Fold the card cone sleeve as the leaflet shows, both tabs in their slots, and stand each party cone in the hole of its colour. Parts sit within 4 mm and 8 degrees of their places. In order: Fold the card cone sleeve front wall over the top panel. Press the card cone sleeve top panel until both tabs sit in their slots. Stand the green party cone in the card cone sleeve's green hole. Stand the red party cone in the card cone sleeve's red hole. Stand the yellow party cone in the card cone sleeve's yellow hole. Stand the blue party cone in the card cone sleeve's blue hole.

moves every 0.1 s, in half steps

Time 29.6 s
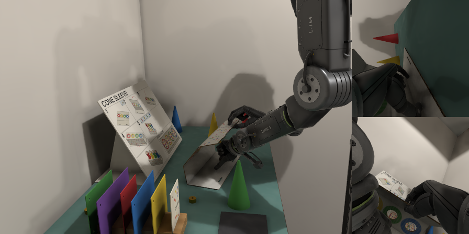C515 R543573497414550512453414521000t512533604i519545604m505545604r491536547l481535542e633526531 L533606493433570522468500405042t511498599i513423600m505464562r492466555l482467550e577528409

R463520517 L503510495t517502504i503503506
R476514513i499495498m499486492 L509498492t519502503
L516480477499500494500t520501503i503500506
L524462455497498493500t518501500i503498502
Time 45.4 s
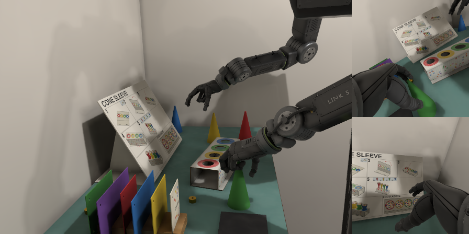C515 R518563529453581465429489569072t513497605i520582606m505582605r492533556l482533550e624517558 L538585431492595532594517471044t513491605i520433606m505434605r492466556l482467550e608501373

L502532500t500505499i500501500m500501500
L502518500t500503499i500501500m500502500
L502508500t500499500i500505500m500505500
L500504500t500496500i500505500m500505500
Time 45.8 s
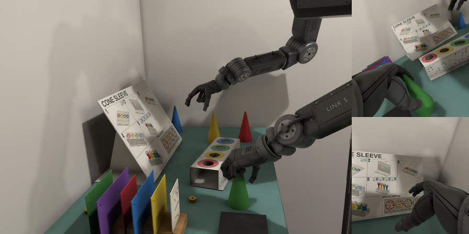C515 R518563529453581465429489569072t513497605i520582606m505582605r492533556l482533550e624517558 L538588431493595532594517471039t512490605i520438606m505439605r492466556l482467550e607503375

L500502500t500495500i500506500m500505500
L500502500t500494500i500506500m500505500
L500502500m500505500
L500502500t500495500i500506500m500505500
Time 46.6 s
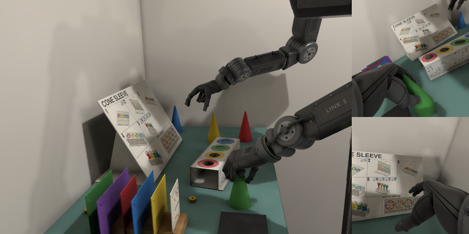C515 R518563529453581465429489569072t513497605i520582606m505582605r492533556l482533550e624517558 L538589431492595532594517471024t513483605i520447606m505446605r492466556l482467550e607503376

Lt501486497i499505498m500506498r500500497l501500498
R502498500496498503500 L502490498502500498500i499506498m500506498
R502496498491498506500 L500474498506500497500l501500498
R503494493483496509500 L496452503513500495500r500500498l501500498
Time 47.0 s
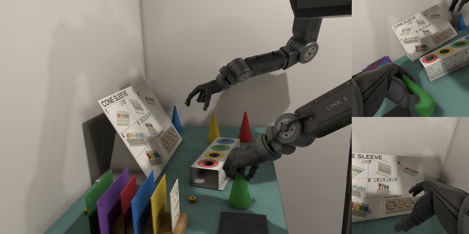C515 R518562529452579462428489569072t513497605i520582606m505582605r492533556l482533550e624517558 L538586431494594534594516472022t513482604i520447605m505447605r492466553l483467548e607502374

R502492491476496515500 L491434508519500492500r500500498
R504490489473494517500 L483424517526502489500
R504490489473494517500 L475424527534504485500r500500498l500500498
R502490489473494517500 L470424536540504484500
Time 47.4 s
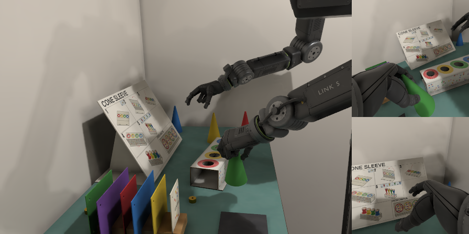C515 R518560527446566448427493568072t513497605i520582606m505582605r492533556l482533550e628517557 L534573435501587549595514473022t513482604i520447605m505447605r492467551l483467546e599496364

R502490489473494517500 L467426539542504484500
R502490489471494518500 L467428539542502484500r500500498l500500498
R504492489471494518500 L465432541542504484500
R504492489471494518500 L465444541541504482500
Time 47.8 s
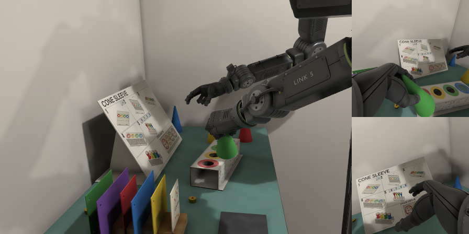C515 R518558524442549435425497566072t513497605i520582606m505582605r492533556l482533550e631518555 L528559443511571570596511474022t513482604i520447605m505447605r492467549l482467544e585492357

R504492489473494517500 L463458544543504482500
R501490486473494517500 L461476544541502482500r500499499l500499500
R501490482471494518500 L460486546542502484500
R498490480471494518500 L462494548542504484500e433534525
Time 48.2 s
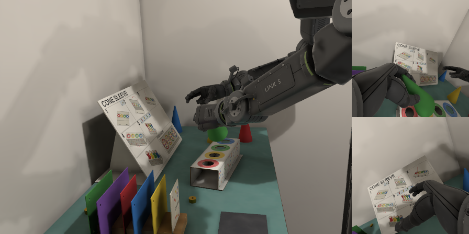C515 R518556521440530426422500563072t513497605i520582606m505582605r492533556l482533550e632520551 L522554452519548586597507475022t513482604i520447605m505447605r492466548l482466544e570494357

R498490476471494518500 L463494550542504484500
R497492474473494517500 L463496550541504482500r499499499l500499499
R497490472473494517500 L463496550541504482500
R497490472473494517500 L463496550539504482500
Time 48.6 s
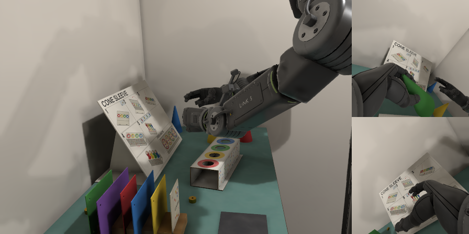C515 R517553516441510420420502560072t513497605i520582606m505582605r492533556l482533550e630522546 L515553461525521594596502474022t513482604i520447605m505447605r491465547l482465543e559501363

R497490472471494518500e485516462 L465496549540502484500
R497490472471494518500 L465494549540502484500
R497490472471494518500 L465496551542502484500
R496492470473494517500 L465496551539504482500
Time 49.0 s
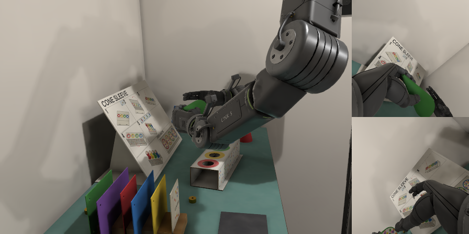C515 R516551511444489418417504556072t513497605i520582606m505582605r492533556l482533550e627525539 L508551471528493596596499472022t513482604i520447605m505447605r491465547l482465543e552509374

R494492471473494517500 L467496551537504483500
R495494472478496514500 L473496542530502486500
R494496479485496509500 L483496530523502492500
R497498486491498506500 L493496516511500496500
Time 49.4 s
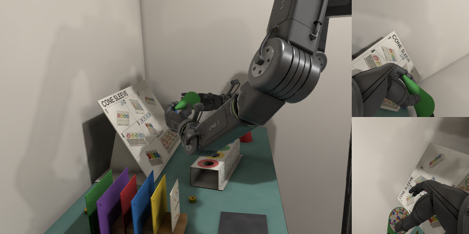C515 R515550506447474419416504553072t513497605i520582606m505582605r492533556l482533550e622527534 L503550478528474592595497470022t513482604i520447605m505447605r491465547l482465543e548516386

R500500492 L497498507506500499500
hold
hold
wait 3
R504498501
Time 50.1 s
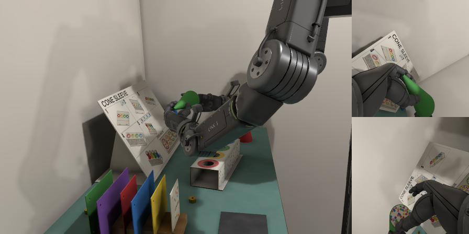C515 R515550505448473419415504553072t513497605i520582606m505582605r492533556l482533550e621527533 L502550478528472592595497470022t513482604i520447605m505447605r491465547l482465543e548517387

hold
R504498501
hold
L502498502
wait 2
R499498486500502500500
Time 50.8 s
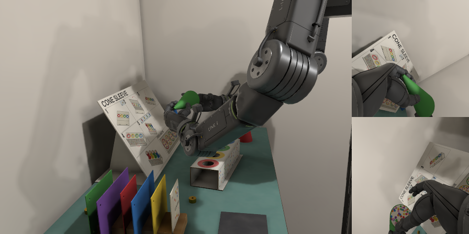C515 R515550505448473419415504553072t513497605i520582606m505582605r492533556l482533550e622527533 L502550478528472592595497470022t513482604i520447605m505447605r491465547l482465543e548517387

R494500471500504500500t500505501i500498500m500497500r500501499l500500499
R489500451500506500500t500501500i500499500m500498500l501500500
R485502442502506500500t500501500m500499500
R484502450t500505500i500498500m500497500r500500499l500500499
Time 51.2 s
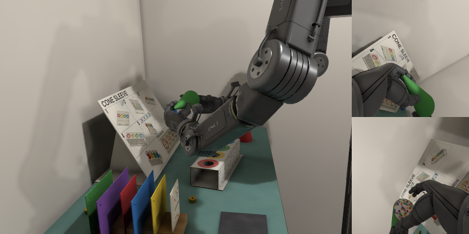C515 R513550498445473421417504556068t513499605i520580606m505580605r492534555l483533550e620529527 L502550478528472592595497470022t513482604i520447605m505447605r491465547l482465543e548517387

R489500463500502500500t499501499i500496500m500495500r500500501l500499500
R494498481t499502499l500500501
R499498492t500501499i500497500m500495500r500500501l500500501
R500500498t500504500i500496500m500495500
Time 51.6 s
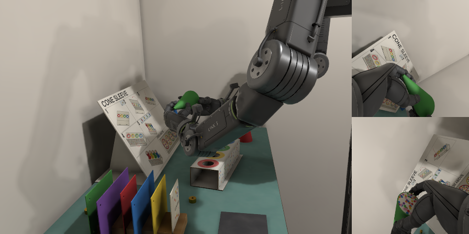C515 R511550493445473421418504557061t513502604i520576606m505575605r492534556l482533550e619529523 L502550478528472592595497470022t513482604i520447605m505447605r491465547l482465543e548517387

Rt500505500m500495500
R502500498t500505500i500496500m500495500
R502498498t500505500i500496500m500495500
R502498498t500505500i500496500m500495500
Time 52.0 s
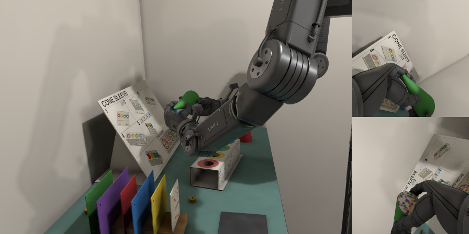C515 R511550493445473421418504557051t513507604i520572606m505569606r492534556l482533550e618529523 L502550478528472592595497470022t513482604i520447605m505447605r491465547l482465543e548517387

Rt500505500i500496500m500499500 Lt500491498i499504499m500505498r500499500
Rt500503500i500499500m500499500 L502498500t500497500i500501500m500502500
R502500500502500500500t500508500i500498500m500496499r500500498l500500498 L499498496t500501500i500499500m500499500r500501500
R506498501506500497500t501512499i499495499m500493498l501500498 L495498487496500501500t500501500i500499500m500498500r500501500
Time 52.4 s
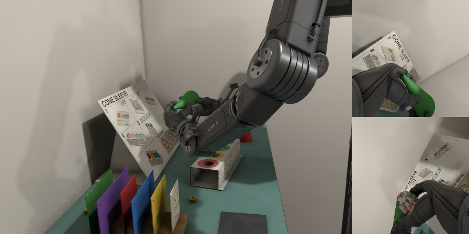C515 R511550493445474421418504557049t513509605i520571606m505568606r492534555l482533549e618529523 L502550478528473592595497470025t513484605i520446605m505446606r491465547l482465543e548516387

R513498504513502493500i499495500r500500497 L489498472492500501500t500502500i500498500m500498500
R522496508522502488500t501513499i499494500m500493499l501500498 L479498451489500504500t500502500i500497500m500497500
R529496511531502482500r500500498 L472496438485500507500i500495500m500495500r500500502l500501502
R532494510535502479500i500494500r500500498l500500498 L472496438481500510500t500506500i500490500m500490500r500501505
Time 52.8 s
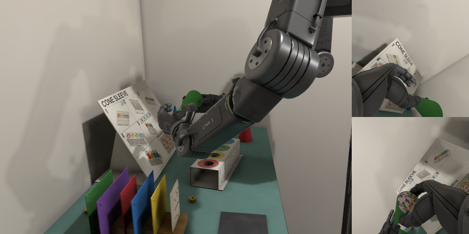C515 R514550494442491419419502558047t513509605i520570605m505568605r492534552l483533547e624528526 L498550469529481594595497470031t512485605i520442605m505442606r492466548l482466544e546513382

R532494510537502479500r500500498l500500498 L474496446478500510500t500511500i500486500m500486500r500501504l500500504
R533494512537502481500 L479496453478500512500t500515500i500483500m500483500l500500503
R533494512539502478500r500500498l500500498 L480496459478500512500t500516500i500483500m500483500r500499503
R534494510539502478500 L482496461478500510500t500510500r500499503l500500501
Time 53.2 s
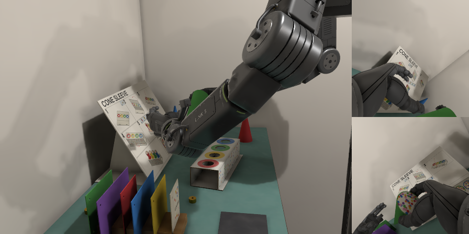C515 R519550496441518421420500560047t513509605i520570606m505568605r492534550l482533545e633526533 L493550460530496595595500470068t512502605i520422606m505422606r492466552l481466547e543506375

R534494510539502478500 L482496461476500511500t500503499m500494499r500500503l500500501
R532496508537502479500r500501498l500501499 L484496460476498511500r500500502l500500501
R529496505537502479500e513486536 L482496461476498511500t500499500l500500501
R528496499539502478500e506490529 L482496461478500510500r500500501l501501502
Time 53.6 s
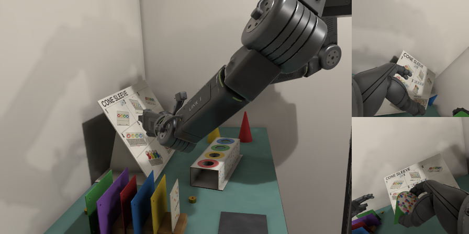C515 R525551497445544429420497560047t513509605i520570606m505568605r492535548l482534544e637523539 L489550453529513595596502471071t512503604i520419606m505418605r492466555l481466548e541500369

R528496497539502478500e500492522 L482494461478500510500
R528496495539502478500r500501499l500501499e495496515 L483494463478500510500l501501502
R525496493537502479500e491500508 L483496463476500511500
R525496493537502479500e489504498 L483496463476500513500
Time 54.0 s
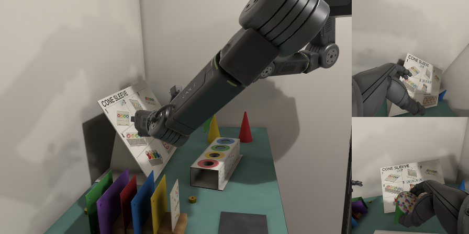C515 R530551497451567444421493560047t513509605i520570606m505568605r492535548l482535543e637522542 L486550446527528592595504470071t512503605i520419606m505418605r492466556l482467550e540493365

R525496493539502478500e488508490 L483494463478500512500
R525498493539502478500e484510483 L485496462478500510500
R525502491539502478500e483512475 L485496462478500510500
R519512492539502478500e478514468 L483496463476500511500
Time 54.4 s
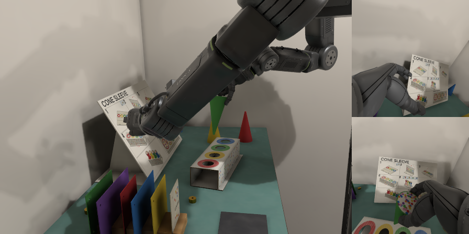C515 R534552496461584463420489559047t513509605i520570606m505568605r492535547l482535543e634524540 L482550438525543587595506470071t512503605i520419606m505418605r492466556l482467550e539487362

R513526493539502478500e475516464 L483494463476500511500
R507540495535502479500e473514464 L483494463476500511500
R504548497529502482500e476512470 L485496466478500510500
R502540500518502488500 L489496474483500509500
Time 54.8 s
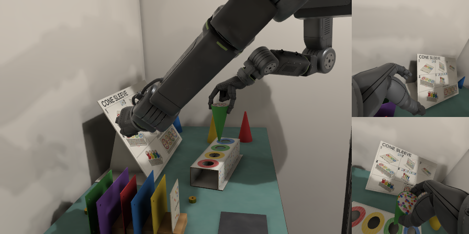C515 R535559495472594482420487558047t513509605i520570606m505568605r492535547l482535543e630526533 L478550431522557579595508469071t512503605i520419606m505418605r492466556l482467550e537480359

R504528499 L492496481489500506500
R504516501504500499500 L498498490493500503500
R504508501502500500500 L499498496
R502502502
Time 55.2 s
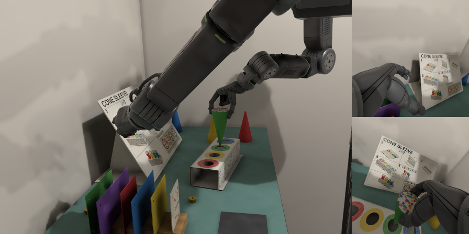C515 R535562495473595485419486558047t513509605i520570606m505568605r492535547l482535543e629527532 L477550429520561577594509468071t512503605i520419606m505418605r492466556l482467550e537478358

L502498500
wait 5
L504498501
hold
hold
hold
R502504502498500500500
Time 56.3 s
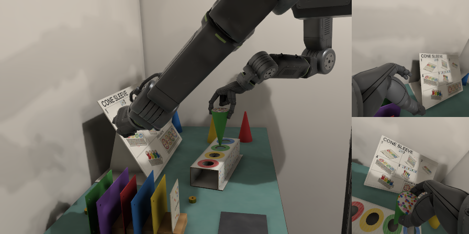C515 R535562495473595485420486558047t513509605i520570606m505568605r492535547l482535543e629527532 L478550429520560577594508468071t512503605i520419606m505418605r492466556l482467550e537478358

R502510502
R502524502496500499500
R502538502
R502552502
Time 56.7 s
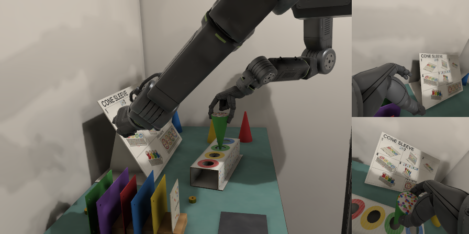C515 R535568495474595483419488558047t513509605i520570606m505568605r492535547l482535543e629527532 L478550429520560577594508468071t512503605i520419606m505418605r492466556l482467550e537478358

R502560502
R502556500e495502497 L504498501
R504544499e494502499
R502530500
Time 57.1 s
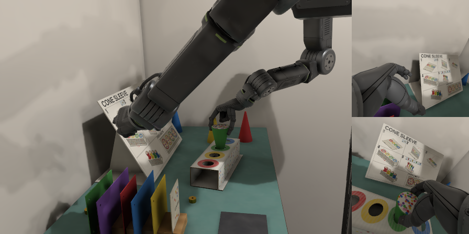C515 R535577495474595483419488558047t513509605i520570606m505568605r492535547l482535543e629527531 L478550429520560577594508468071t512503605i520419606m505418605r492466556l482467550e537478358

R502518502t500510499i499496500m500495499
R502508502t500503500i500499500m500498500
Rt500499500i500501500m500501500 L502498502
Rt500499500i500501500
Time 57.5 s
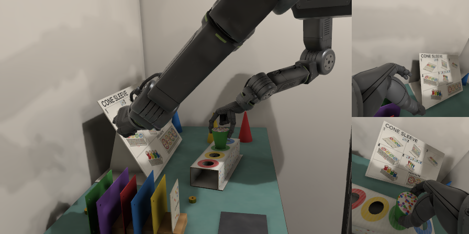C515 R535579495474595483419488558050t513507605i520571606m505569606r492535547l482535543e628527531 L478550429520560577594508468071t512503605i520419606m505418605r492466556l482467550e537478358

Rt500498500i500502500m500502500
Rt500498500i500503500m500503500
Rt500495500i500506500m500507500r500500501l500500501
Rt500490500i500510500m500512500r500499504l501498502
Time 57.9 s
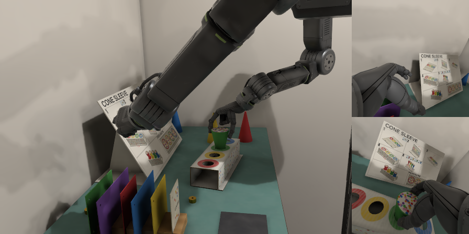C515 R535579495474595483419488558058t513504605i520576606m505574606r492535548l482535543e628527531 L478550429520560577594508468071t512503605i520419606m505418605r492466556l482467550e537478358

Rt500492500i500507500r500499503l500498505
Rr500499506l500499503
Rl500500502
Rl500500501
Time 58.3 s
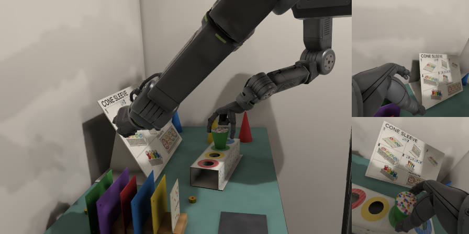C515 R535579495474595483419488558072t513497605i520581606m505582606r492534554l482533547e628527531 L478550429520560577594508468071t512503605i520419606m505418605r492466556l482467550e537478358

Rr500500502l500500501
Rl500500501
Rl500500501
Rl501500502
R502496502
R502484502
R502468502
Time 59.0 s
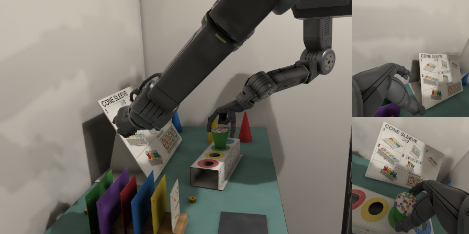C515 R535577495474595483419488558072t513497605i520581606m505582606r492534555l482533550e628527531 L478550429520560577594508468071t512503605i520419606m505418605r492466556l482467550e537478358

R502444502
R505426503
R514424518500502500500
R524438538500506500500t500502500i500498500m500498500e522488530
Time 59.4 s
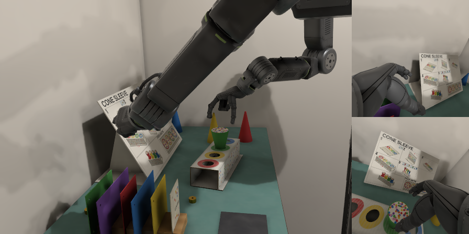C515 R536565497474595483420488559072t513497605i520581606m505582606r492534555l482533550e630527532 L478550429520560577594508468071t512503605i520419606m505418605r492466556l482467550e537478358

R539462566500510502500t500508500i500493500m500492500e538478550
R551484588502512502500t500511500i500489500m500489500
R562498600502514502500t500511500i500490500m500489500
R563502606502514502500t500501500i500501500m500499500
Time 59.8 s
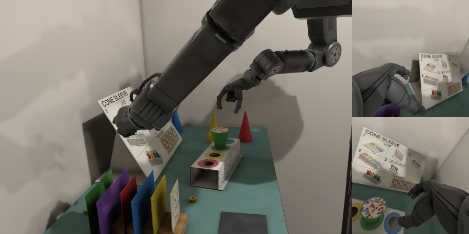C515 R545562513472595486425487565050t513508605i520570606m505571606r492534555l482533550e639521542 L478550429520560577594508468071t512503605i520419606m505418605r492466556l482467550e537478358

R563504606504516501500t500506500i500498500m500497500r500500499e561446566
R563504606504516501500t500503500i500496500m500496500r499500500e557440567
R562504604505516503500t500503500i500497500e553436563
R560504605503514504500t500502500i500496500
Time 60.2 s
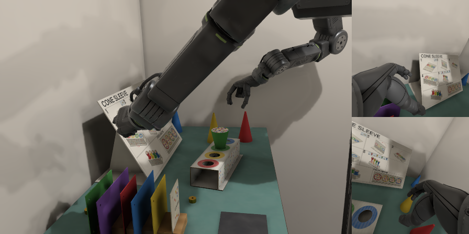C515 R557563532470595491431485571045t513511605i520569606m505567606r491534555l482533550e650511554 L478550429520560577594508468071t512503605i520419606m505418605r492466556l482467550e537478358

R557510597502512502500t500504499i500499499m500498499
R554520590502512502500t500501500i500498500m500500499
R547532579
R541540566502506500500m500501500
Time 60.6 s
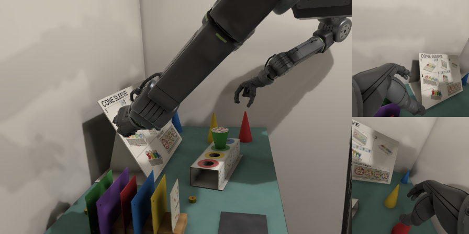C515 R566567548468594493436484575042t513512605i520567606m505567605r491534555l482533550e657499562 L478550429520560577594508468071t512503605i520419606m505418605r492466556l482467550e537478358

R530536549502504500500
R523526534502504500500e503488507
R512514520
R508508509
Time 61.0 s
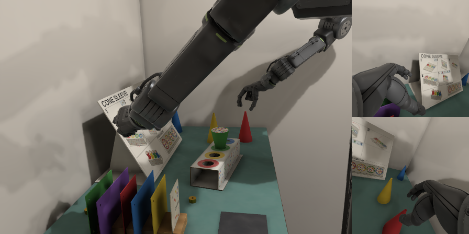C515 R569571554468595494437483576042t513512605i520566606m505567605r491534555l482533550e658497564 L478550429520561577594508468071t512503605i520419606m505418605r492466556l482467550e537478358

hold
R502500502
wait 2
R502508502
R504520501
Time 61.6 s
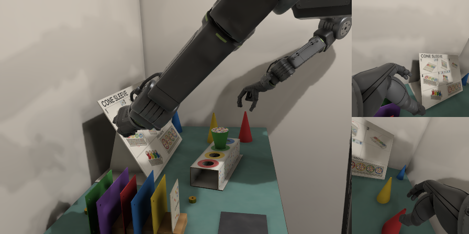C515 R569572554468595495437483576042t513512605i520566606m505567605r491534555l482533550e658497564 L478550429520560577594508468071t512503605i520419606m505418605r492466556l482467550e537478358

R504538501
R504550501t500503500i500497500m500498501
R502556502i500498499m500499500
R502556500t500509499i500495499m500497500r500500498l500500499
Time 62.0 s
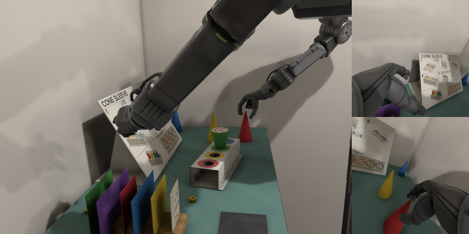C515 R570581555468595495437483576038t513514605i520564605m505566605r491534555l482533550e658501560 L478550429520561577594508468071t512503605i520419606m505418605r492466556l482467550e537478358

R502546500t500503500i500498500m500496500r501500500l500499500
R502532500t500504499i500498500m500497500
R502518500t500501500r500500501l500500501
R502508500t500504500i500495500m500495500
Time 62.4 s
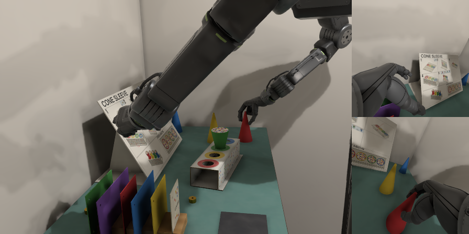C515 R569587555468595495437483576031t513519604i520562605m505563605r492534555l482533550e657505556 L478550429520561577594508468071t512503605i520419606m505418605r492466556l482467550e537478358

hold
R502502502t500504500i500496500m500495500
Rt500504500i500495500m500495500e497500505
R502504500t500501500i500495500m500495500
